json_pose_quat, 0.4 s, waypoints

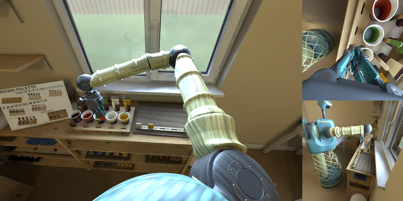R 700 -83 188, -1 0 -100, 77 -64 -1, 4. Base. Head -37 42. Camera 118 -51 740, 60 -44 -67, -60 -80 0
{"arm": {"position": [0.700, -0.083, 0.188], "rotation": [0.001, -0.906, -0.422, 0.006], "gripper": 0.004}, "base": [0.000, 0.000, 0.000], "head": [-0.639, 0.732]}

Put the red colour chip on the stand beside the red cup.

{"arm": {"position": [0.786, 0.026, 0.154], "rotation": [-0.001, -0.905, -0.426, 0.000], "gripper": 0.000}}
